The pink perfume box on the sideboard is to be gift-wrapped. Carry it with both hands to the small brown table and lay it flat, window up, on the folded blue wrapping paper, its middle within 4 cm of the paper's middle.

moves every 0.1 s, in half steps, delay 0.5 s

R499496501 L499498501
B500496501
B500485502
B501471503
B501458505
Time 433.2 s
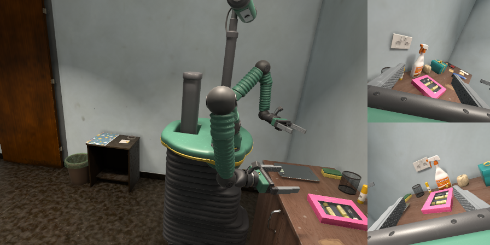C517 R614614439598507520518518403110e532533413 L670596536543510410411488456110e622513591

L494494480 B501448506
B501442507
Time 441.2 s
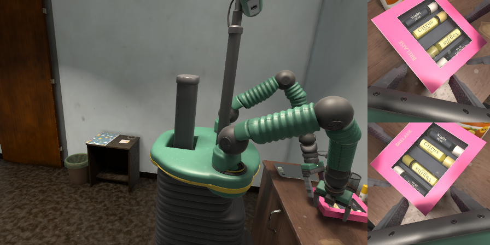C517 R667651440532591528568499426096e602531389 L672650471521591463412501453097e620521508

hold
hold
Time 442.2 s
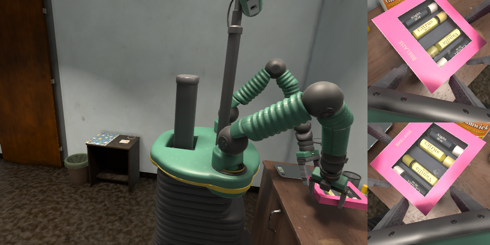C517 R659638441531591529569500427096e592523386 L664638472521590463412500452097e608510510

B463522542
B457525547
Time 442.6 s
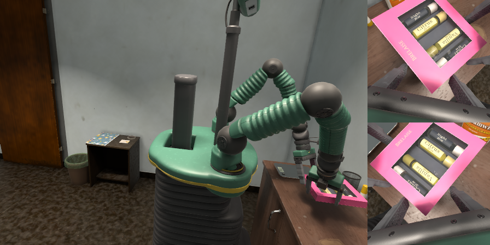C517 R657638447530590530571500430096e591523391 L661638478522591464414500449097e604510515

B445530561
B442531564
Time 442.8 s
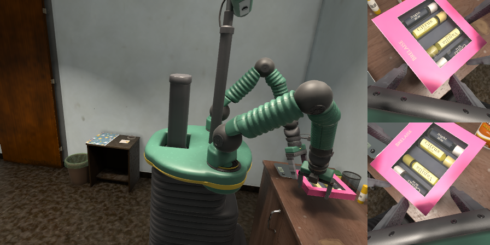C517 R653638458528591532575500433096e590523399 L655638489524591465417500444097e596510523

B440532567
B439533568
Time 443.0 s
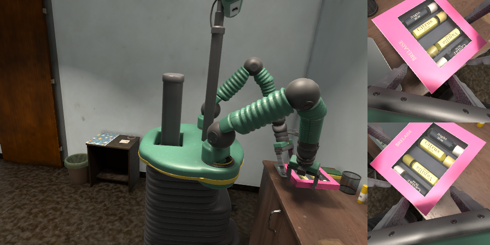C517 R646638473526591533579500439096e587523409 L646638505526590466421500439097e584510534

B439534567
B440533566
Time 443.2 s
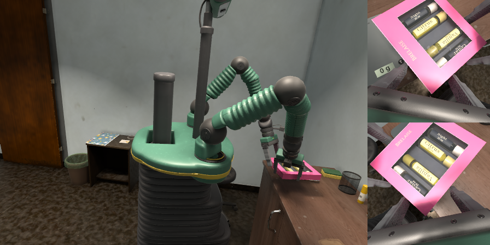C517 R636638491523591535584500446096e583523421 L633638522529590469427500432097e569510545

B442532564
B445530561
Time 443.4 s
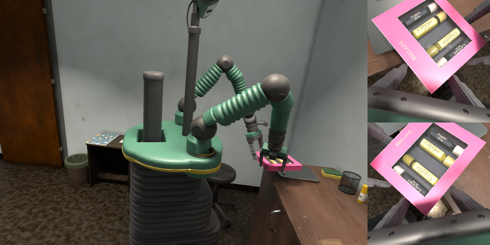C517 R623638509519591537589500455096e577523434 L617638540532590472434500425097e551510556

B449528557
B453526552
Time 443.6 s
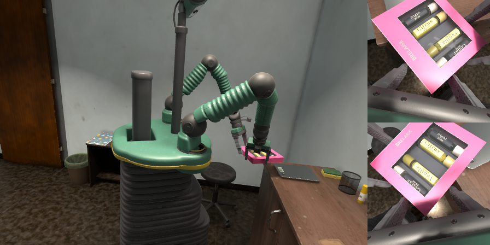C517 R607638527515591539593500464096e570523448 L598638557535590475442500418097e531510566

B458524547
R496496504 B464521541
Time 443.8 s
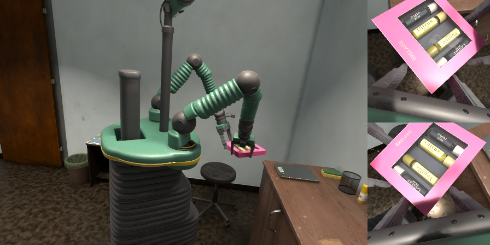C517 R590638543511591541597500474096e561523460 L578637572537590479451500413097e511510574

B470518534
B477514526
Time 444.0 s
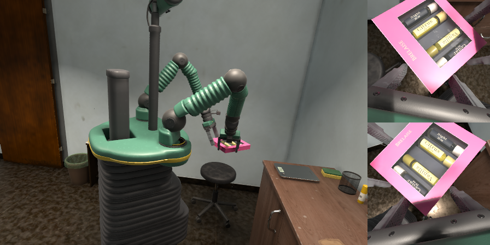C517 R572637556508591541599499483096e552523471 L558637584539590482459500409097e491510580

B484510518
B491505510
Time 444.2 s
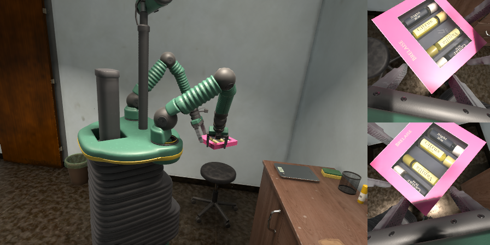C517 R553637567503591542600499493096e539523482 L536637593541590486469500405097e466510583

B497502504
B501504503
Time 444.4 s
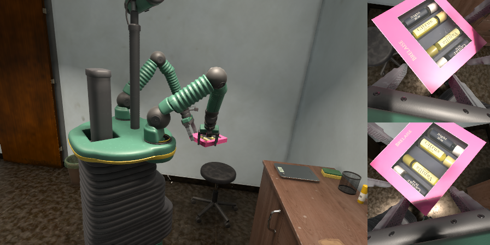C517 R543637572501591542600499498096e536523485 L525637597542590489473500404097e460510584

B503509505
R489494509503496500500 B504515507
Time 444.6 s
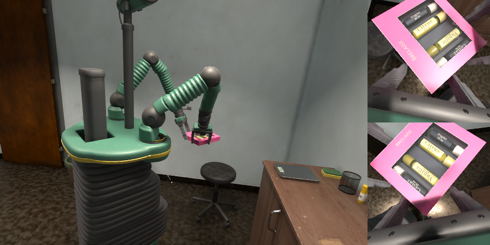C517 R534637576500591542600499502096e531523489 L515637601542590490477500403097e450510584

B505521510
R483492514 B506527514
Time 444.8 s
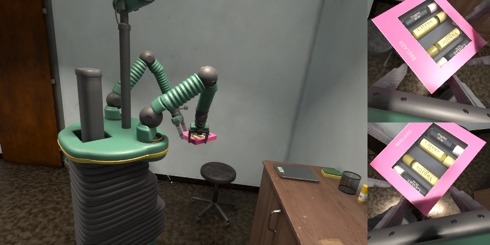C517 R531637578499591542600499504096e529523490 L511637602542590491479500402097e446510584

B508532517
B509537519
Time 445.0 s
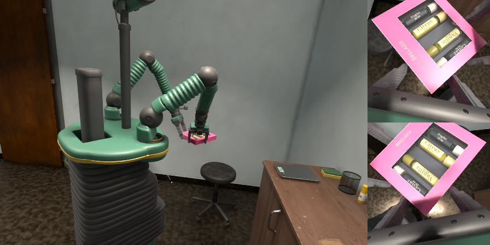C517 R531638578498591542600500504096e529523491 L511637602542590492479500402097e446510585

B509541522
B510545524
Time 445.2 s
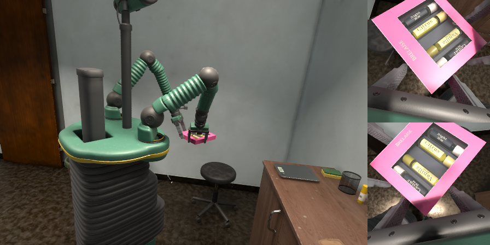C517 R530638581498590543600500506096e527523495 L510638605542591492480501402097e444510588

B512549527
B512553529
